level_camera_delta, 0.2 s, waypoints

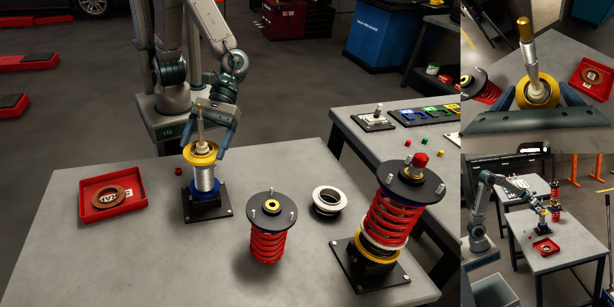R -68 428 564, -35 64 -68, -89 -1 46, 91. Base. Camera 618, 0 62 79, 100 0 0

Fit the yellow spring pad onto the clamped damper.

R500534500500500500490
